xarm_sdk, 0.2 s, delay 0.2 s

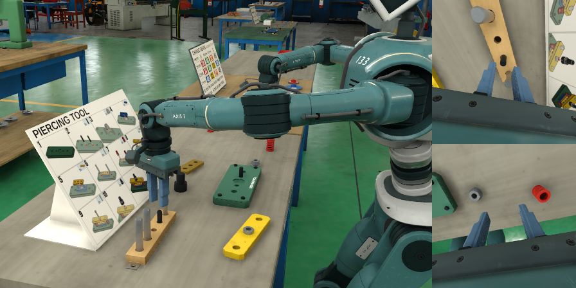R 380 -261 112, 0 0 -100, 0 -100 0, 50. L 558 281 82, -2 1 -100, 86 -51 -2, 28. Base. Camera 205 1195 574, 22 -92 -34, -97 -24 3
right.set_servo_cartesian([380.3, -261.0, 112.1, 180.0, 0.2, -0.1])
right.set_gripper_position(389)
left.set_servo_cartesian([558.4, 281.2, 81.6, -178.8, 0.1, 59.7])
left.set_gripper_position(213)
base.move(0.0, 0.0, 0.0)

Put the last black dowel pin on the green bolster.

right.set_servo_cartesian([380.2, -261.2, 112.0, 180.0, 0.2, -0.1])
left.set_servo_cartesian([558.3, 281.6, 77.7, -178.8, -0.1, 59.8])
left.set_gripper_position(236)
base.move(0.1, 0.0, 0.0)
